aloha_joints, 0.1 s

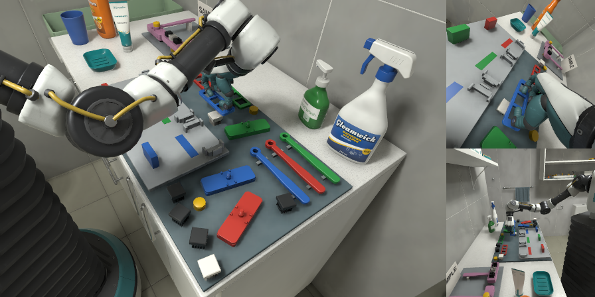R joints 26 41 79 73 -93 -66, 475 -414 56, 0 0 -100, 44 90 0, 21, tips 17 22 107, 18 70 108, 6 45 63, -10 43 57, -22 41 52. Torso joints 449. Base. Camera -46 -690 485, 63 30 -71, 47 -88 4
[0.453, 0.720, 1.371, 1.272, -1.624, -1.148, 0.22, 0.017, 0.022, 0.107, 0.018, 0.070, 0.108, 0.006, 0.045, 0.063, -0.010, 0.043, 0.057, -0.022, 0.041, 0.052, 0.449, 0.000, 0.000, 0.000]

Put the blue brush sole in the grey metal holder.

[0.188, 0.944, 1.576, 1.510, -1.456, -1.078, 0.06, 0.017, 0.030, 0.104, 0.019, 0.060, 0.104, 0.006, 0.045, 0.064, -0.010, 0.043, 0.057, -0.022, 0.041, 0.052, 0.449, 0.000, 0.000, 0.000]
